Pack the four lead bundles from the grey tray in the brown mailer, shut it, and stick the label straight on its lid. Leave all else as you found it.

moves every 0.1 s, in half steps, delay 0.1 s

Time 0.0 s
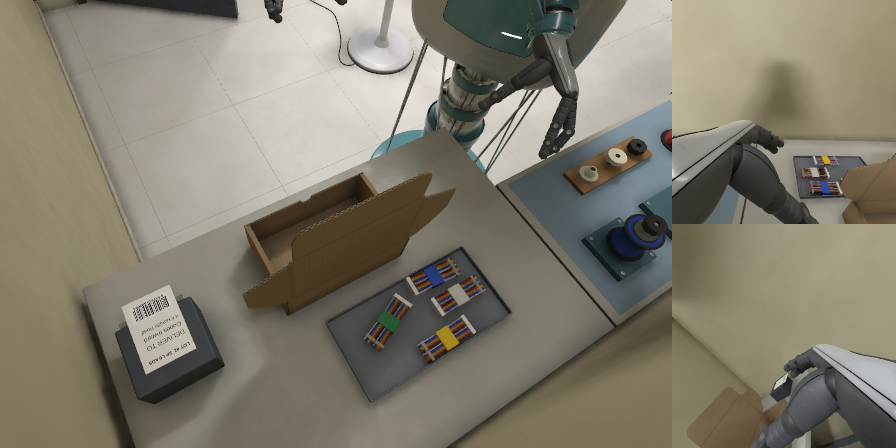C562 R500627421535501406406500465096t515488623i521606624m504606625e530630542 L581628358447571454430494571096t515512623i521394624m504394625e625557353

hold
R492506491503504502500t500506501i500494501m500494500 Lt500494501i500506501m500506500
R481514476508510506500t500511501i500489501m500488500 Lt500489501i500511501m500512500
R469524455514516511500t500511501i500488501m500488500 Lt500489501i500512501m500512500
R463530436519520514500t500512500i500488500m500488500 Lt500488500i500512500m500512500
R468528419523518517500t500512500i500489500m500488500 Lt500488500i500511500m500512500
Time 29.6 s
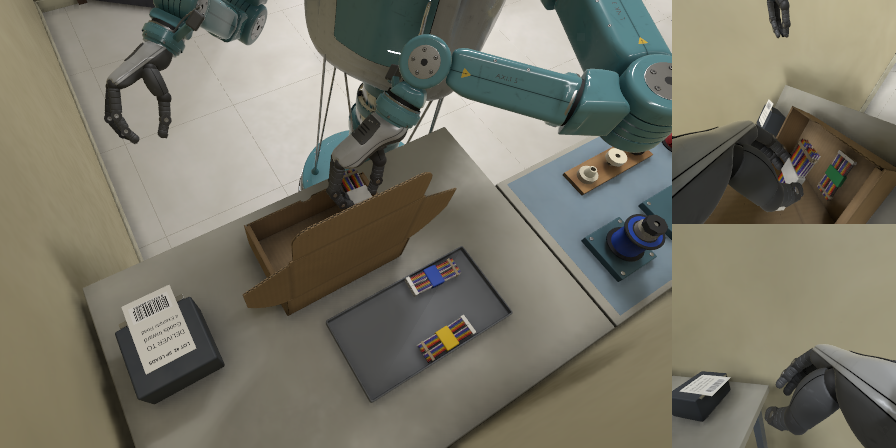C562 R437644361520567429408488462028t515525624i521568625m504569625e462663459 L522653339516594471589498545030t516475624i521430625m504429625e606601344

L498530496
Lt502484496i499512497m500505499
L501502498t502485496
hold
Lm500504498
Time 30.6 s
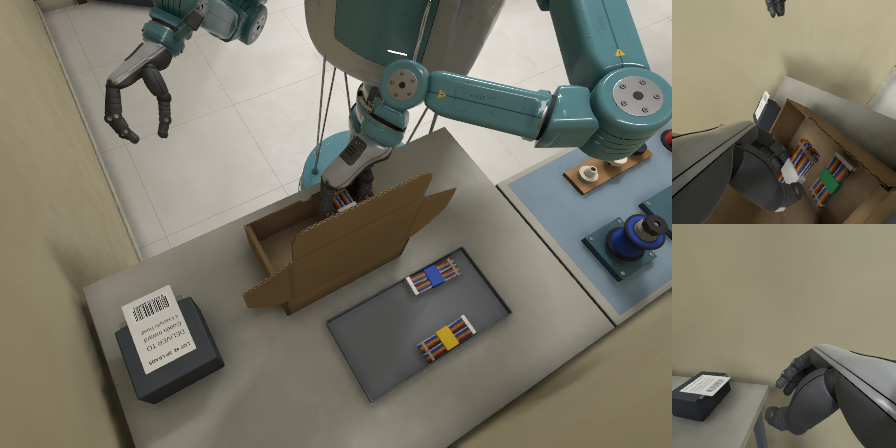C562 R437644361520567429408488462028t515525624i521568625m504569625e462663459 L520661338518594470587499549031t516475624i520430625m504429624e603605344

L504568491
L505562494
L504548495e496520505
L501536498e496512502
L500530500t500488497i500509498m500503499
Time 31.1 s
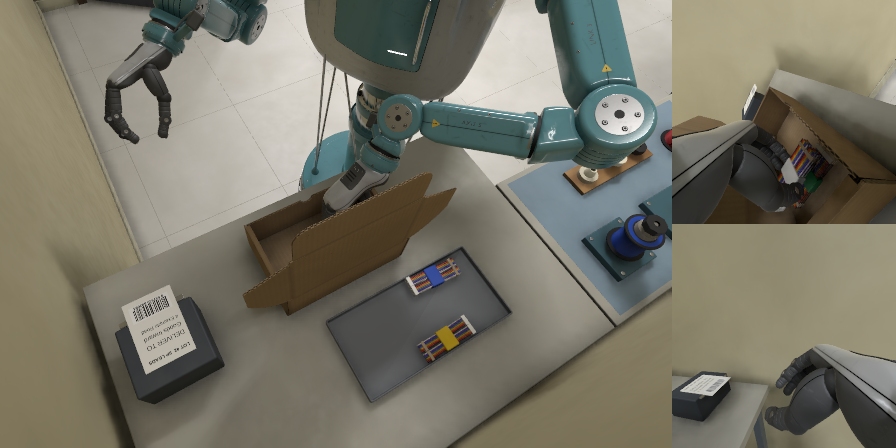C562 R437644361520567429408488462028t515525624i521568625m504569625e462663459 L521676336517594471587500549031t516475624i520430625m504429624e604613345

L500516500t500496500i500503500m500501500
Lt500501500i500499500m500499500
L500500500t500501500i500499500m500499500
Lt500501500i500498500m500498500
Lt500502500i500498500m500497500
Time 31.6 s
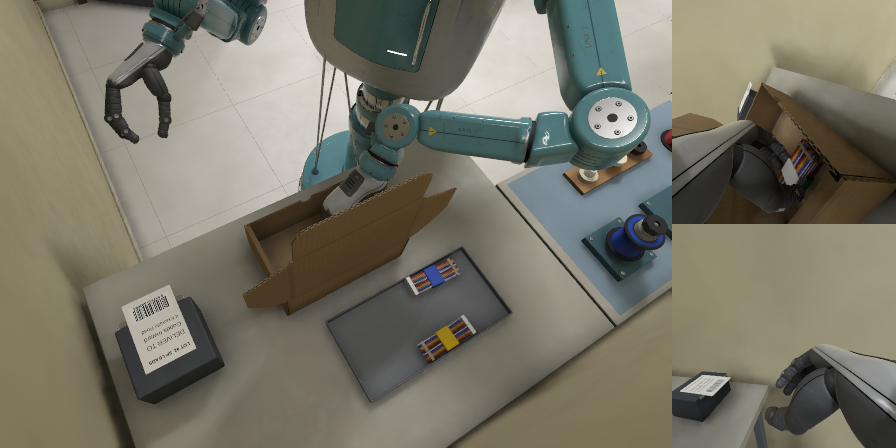C562 R437644361520567429408488462028t515525624i521568625m504569625e462664459 L521680336517594471587500549034t516477624i521428625m504428625e603614346

Lt500506500i500495500m500495500
hold
hold
Lm500499501
hold
hold
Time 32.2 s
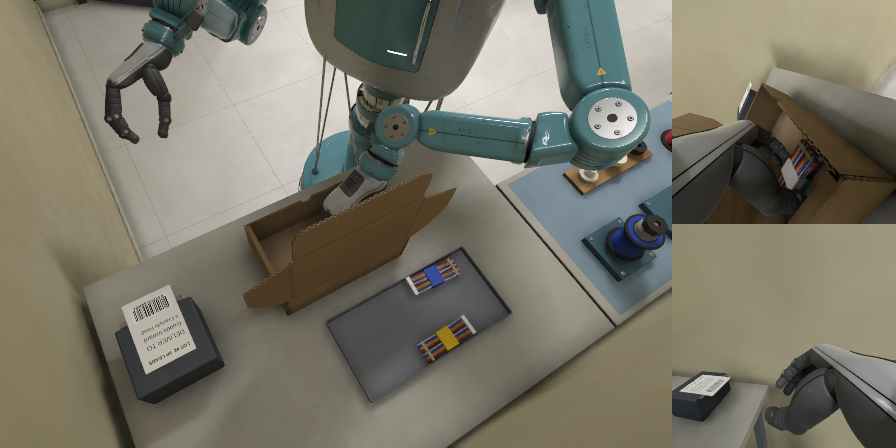C562 R437644361520567429408488462028t515525624i521568625m504569625e462664459 L521680336517594471587500549045t516483624i521423625m504422625e603615346

L500488500
L500472500
L498450499
L500434500t499503500i501497500m500498500
L510418503498506499500m500497500
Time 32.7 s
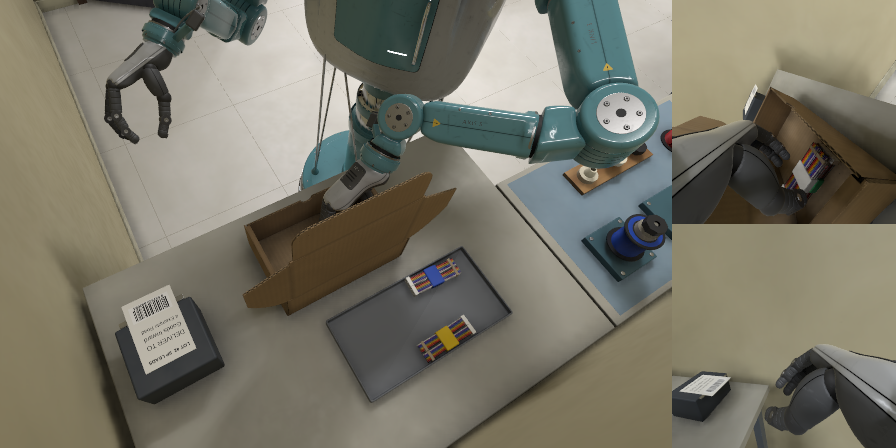C562 R437644361520567429408488462028t515525624i521568625m504569625e462664459 L521673336516594471587500549046t516483624i521423625m504422626e604612345

L522408507497516498500e535442496
L536406509494528498500i500499500e555436503
L544408510492534497500t500501500
L550414510492536494500
L553418509494538495500
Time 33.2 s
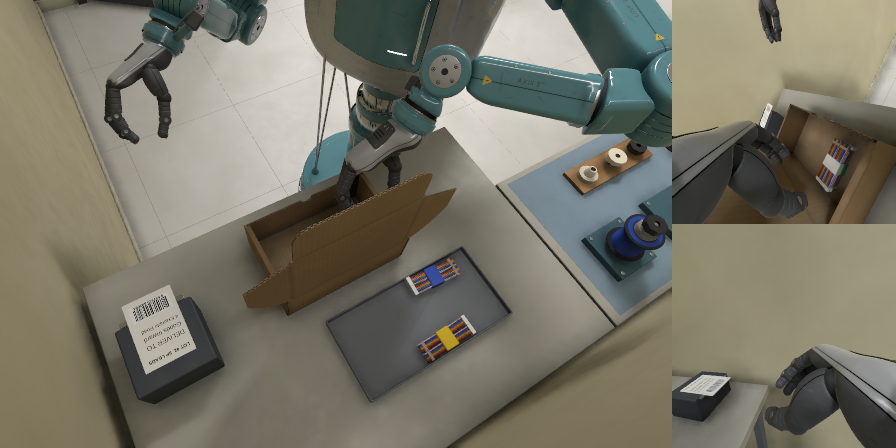C562 R437644361520567429408488462028t515525624i521568625m504569625e462664459 L529649338511592463595501530051t515486624i521420625m504420626e615598345

L558420508494538495500
L564422507495538496500
L575426503495538496500
L583430499497538498500
L596440491499536502500
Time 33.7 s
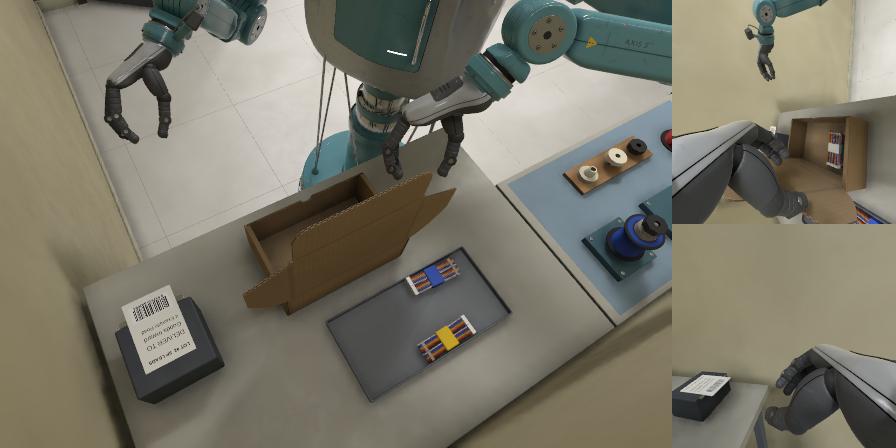C562 R437644361520567429408488462028t515525624i521568625m504569625e462664459 L545629339500590455600498496052t515486624i521420625m504420626e638589356

L605454485502532507500
L611480475506530509500
L608504465507530510500
L588534458508534509500
L560558455506536505500
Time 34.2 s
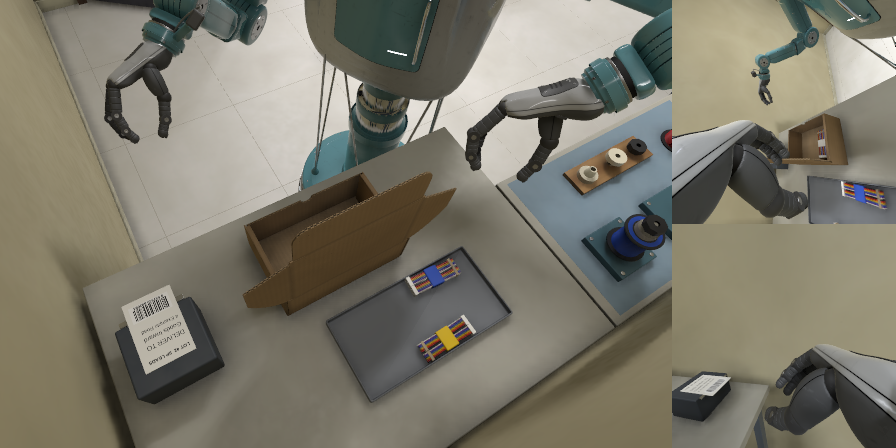C562 R437644361520567429408488462028t515525624i521568625m504569625e462664459 L571622334481590461594506468052t515486624i521420625m504420626e660593378

L532572454503538500500
L511576458501538496500
L493578462499540494500
L483578465499540494500e452502437
L476578465499538492500e441504435
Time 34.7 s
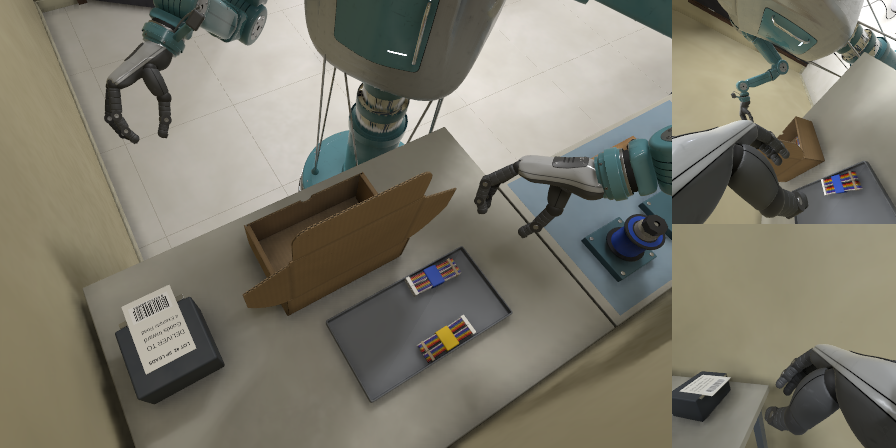C562 R437644361520567429408488462028t515525624i521568625m504569625e462664459 L575641324470591472578507437052t515487624i521420625m504420626e656595373

L472574467497538490500e433506433
L467574471497538490500
L464570471499536492500
L468560476499530492500
L473546483498524493500
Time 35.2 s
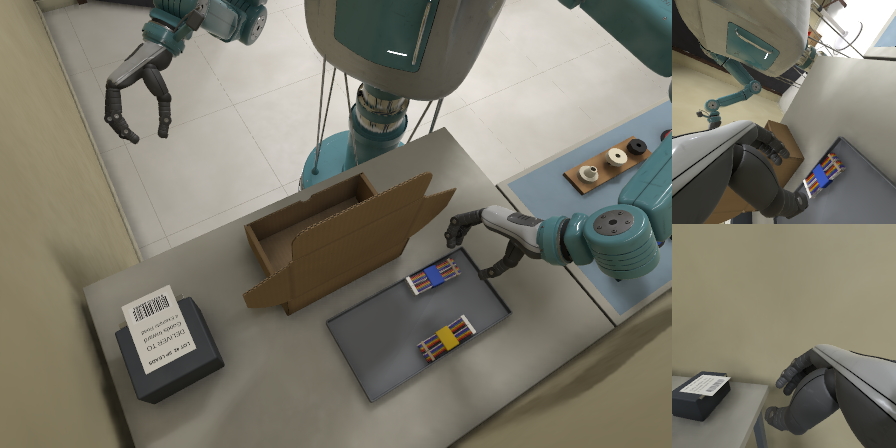C562 R437644361520567429408488462028t515525624i521568625m504569625e462664459 L567660316469593482553502415052t515487624i521420625m504420626e638598356

L486524489498514496500
L495508496
hold
hold
hold
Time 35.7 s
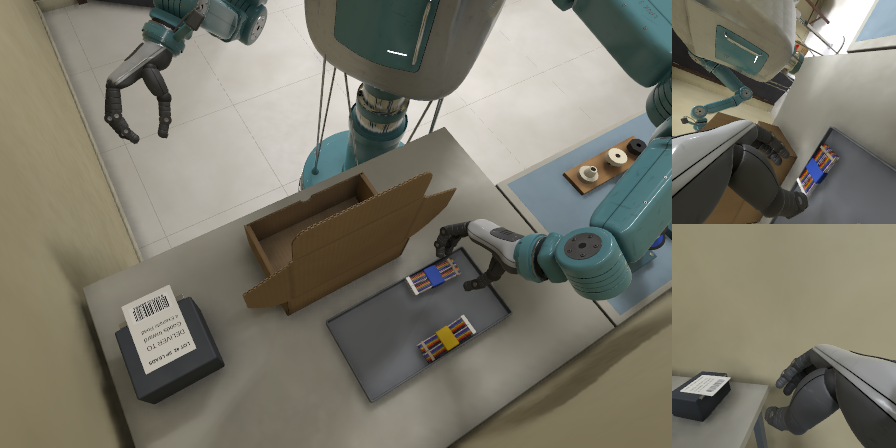C562 R437644361520567429408488462028t515525624i521568625m504569625e462664459 L565665314469594484545500411052t515487624i521420625m504420626e629600351

hold
L501500498
hold
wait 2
L497514498t500498500i500501500m500501500
L494530495501502498500t501491499i500506499m500504499
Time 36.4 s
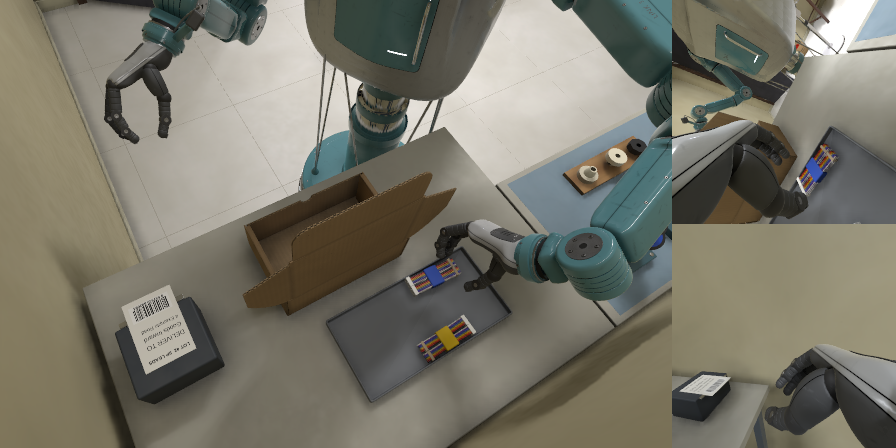C562 R437644361520567429408488462028t515525624i521568625m504569625e462664459 L565665314469594484545500411052t515487624i521420625m504420626e630600351

L489542494t500497500i500502500m500501500
L488546493500502500500t501490499i500506499m500504499
L491542496t500502500i500499500m500501500e476516489
L495538496i500499500
L497532498500500500500t499505501
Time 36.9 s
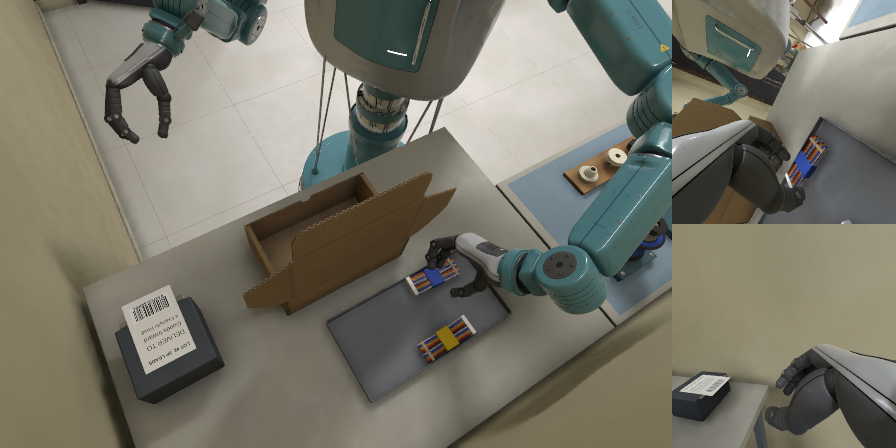C562 R437644361520567429408488462028t515525624i521568625m504569625e462664459 L563675313469594485544500410039t516479624i521425625m504423625e624605349

L498528499
L498516499
L501506498
L506504489
L511504478i500499501
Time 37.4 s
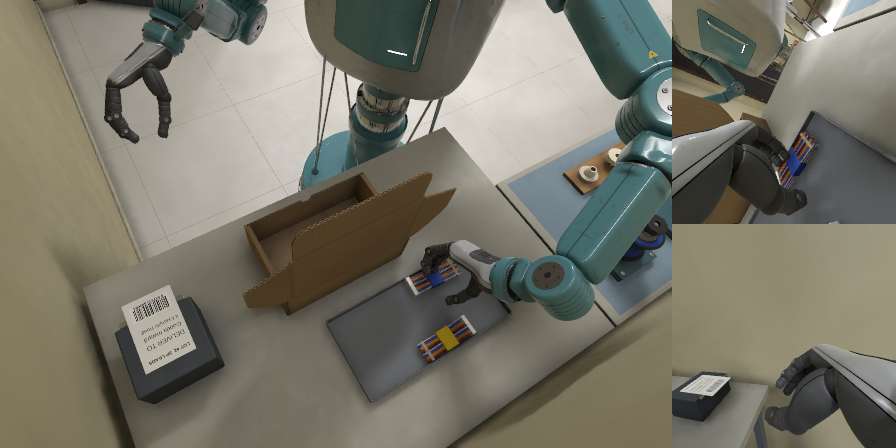C562 R437644361520567429408488462028t515525624i521568625m504569625e462663459 L562680312469594485544501410046t515484625i521423625m504423625e622607348

L513504472i500501501
L515502473
L510498483
L504492495i501504500
L495490521
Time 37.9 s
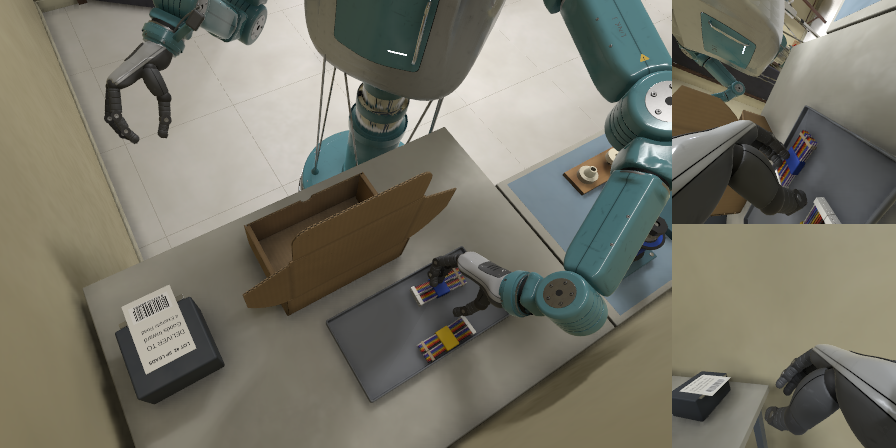C562 R437644361520567429408488462028t515525624i521568625m504569625e462664459 L565680307469594486544501410047t515484625i521421626m504423625e618608347

L489494539i500501500
L492508531i500499500
L496520512
L499526502e490506497
L500522500
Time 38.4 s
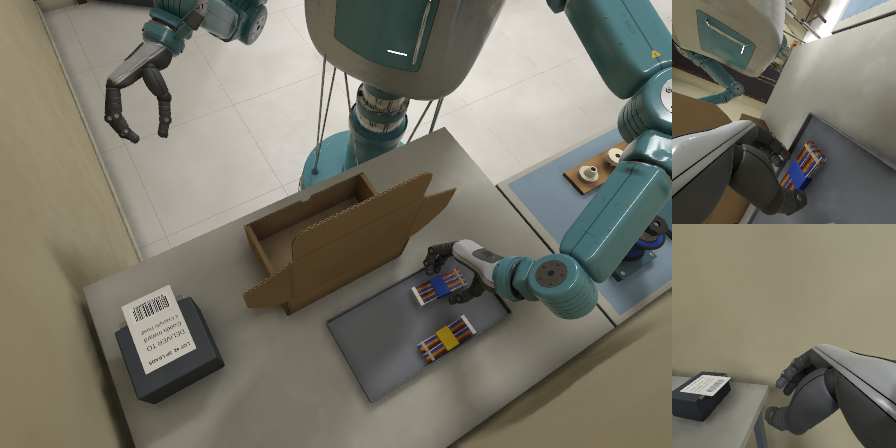C562 R437644361520567429408488462028t515525624i521568625m504569625e462663459 L563680313470594485544500410046t515484625i521423626m504423625e623608349

L500510500
hold
hold
Lt500494500i500506500m500505501
L500502500t500489500m500511501
Lt500493500i500506500m500510500
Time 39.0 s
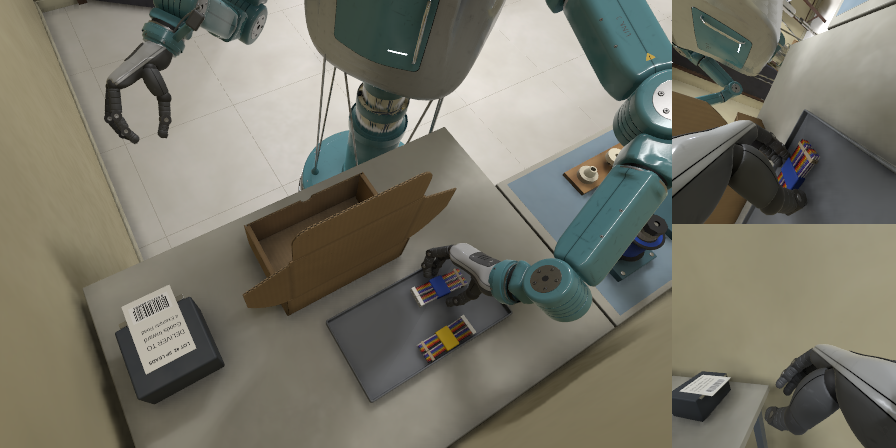C562 R437644361520567429408488462028t515525624i521568625m504569625e462663459 L563683313469594485544500410044t515483625i521423626m504424625e621608349

Lt500495500i500507500
Lt500495499i500505499m500503499
Lt501485496i500510497m501506497
Lt502475492i500514495m501509496
Lt502475492
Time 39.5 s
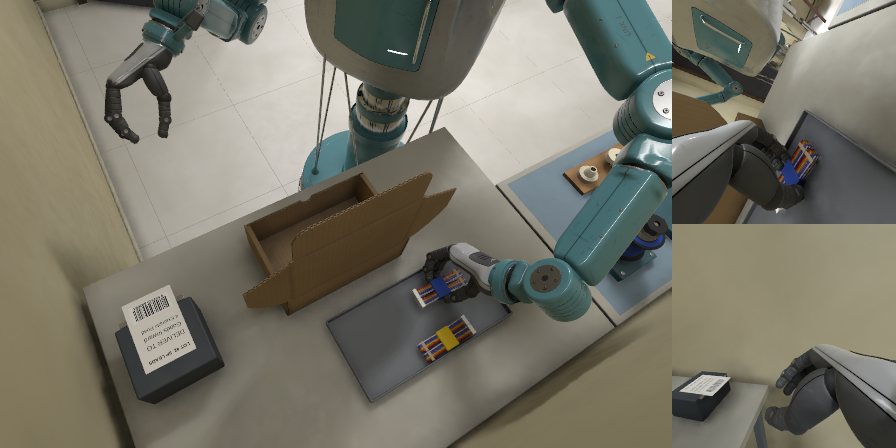C562 R437644361520567429408488462028t515525624i521568625m504569625e462663459 L563683313469594485544500410031t515477625i521431625m504430626e621608349

Lt502475492i499514496m500509497
Lt501482495i499510498m500507498
hold
hold
L500478500t501481495i500511498m500508498
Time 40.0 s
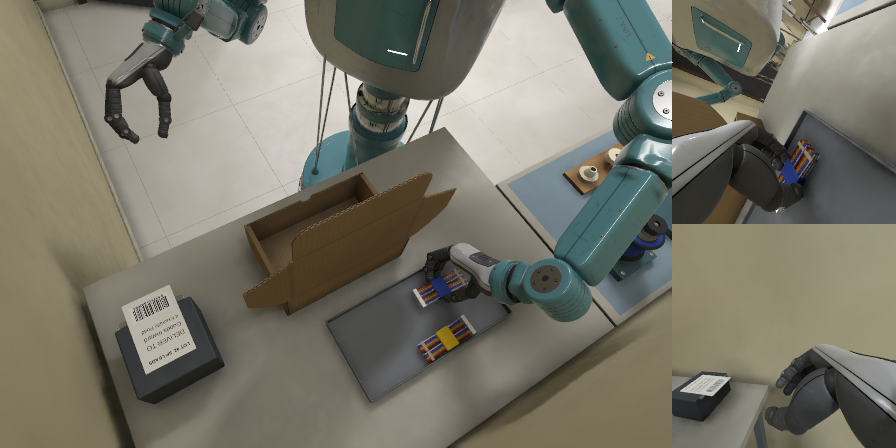C562 R437644361520567429408488462028t515525624i521568625m504569625e462663459 L563683313469594485544500410031t515476624i521430625m504430625e621608349

L503452502500496500500t501482496i500510498
L510420507501486498500
L518402513505478496500
L524392518506470495500e563448526
L525390521508466496500e564450535
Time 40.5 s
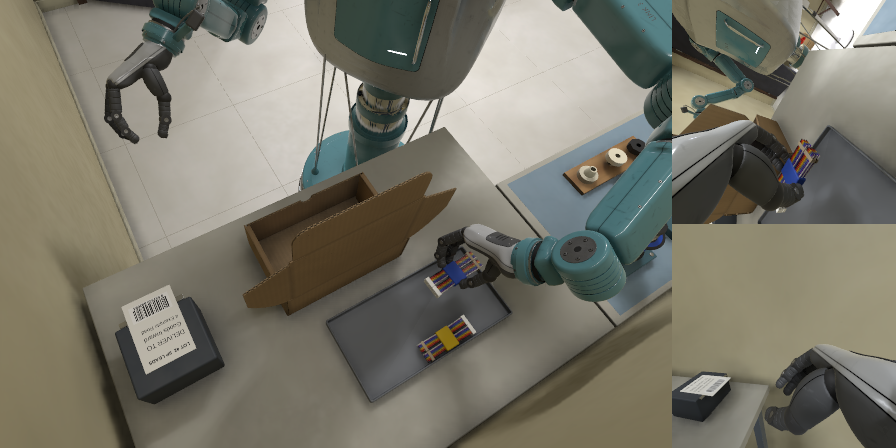C562 R437644361520567429408488462028t515525624i521568625m504569625e462663459 L566666315473595484554501416031t515476624i521430625m504430626e630602351

L520392527508464496500t501480494i500512497m501508497
L516394532506464495500t501478494i499513497m501509497
L509402539508462493500t501477493i499514496
L498408543506462495500
L482418554506462495500t502478493
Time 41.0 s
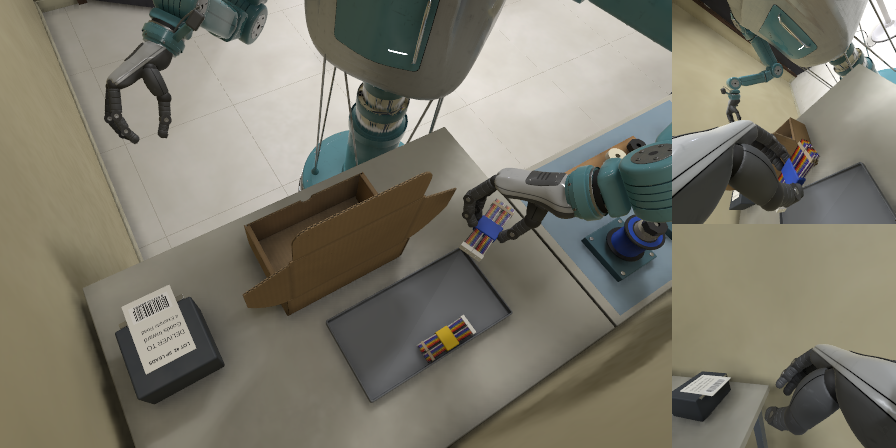C562 R437644361520567429408488462028t515525624i521568625m504569625e462663459 L570639323484597481579501438030t515476624i521430625m504430626e645592361

L464428566505462496500
L442448572504462498500
L425470571504462498500
Re500502500 L411492564501462498500t502476493i500514496m500510496e471474476
L404510549498462499500
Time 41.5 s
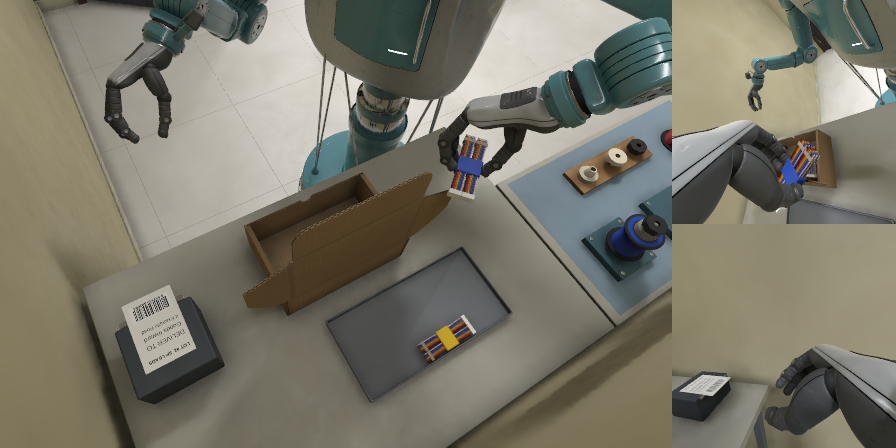C562 R437644361520567429408488462028t515525624i521568625m504569625e462663459 L557625340494598480595500468030t515476624i521430625m504430626e649588365

L403524528497460500500
L404536509497460500500
L406544493496462499500
L410550481494462498500
L413554470493460500500e390498457
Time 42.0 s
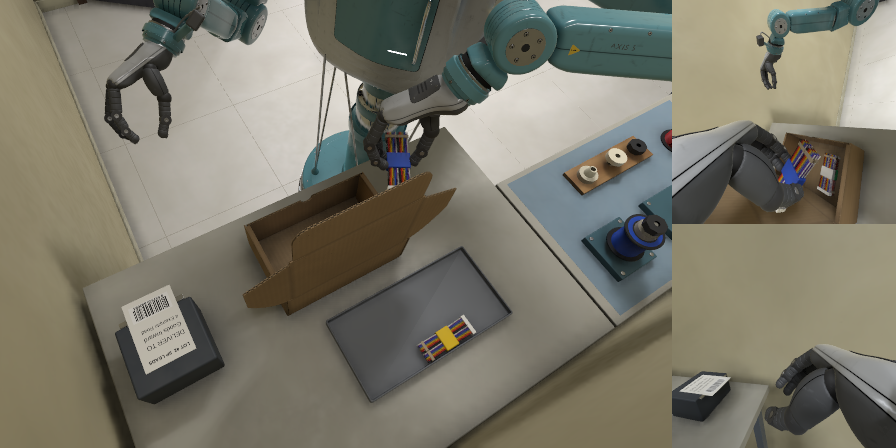C562 R437644361520567429408488462028t515525624i521568625m504569625e462663459 L533633344503597475600498502030t515476624i521431625m504431625e631582353

L416558463493460500500e390506464
L418560457491460498500e387514471
L420564454491462498500
L423568453490462500500
L429572455492464501500
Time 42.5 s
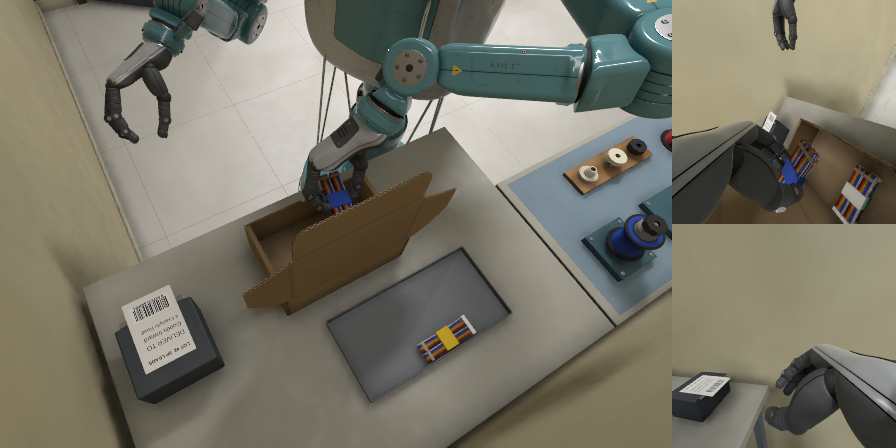C562 R437644361520567429408488462028t515525624i521568625m504569625e462663459 L512647334513595472594498535030t515476624i521431625m504431625e602583344

L451564469494474501500
L476554482496486499500
L494532491
L499514494t501483496i499509498m500507498
hold
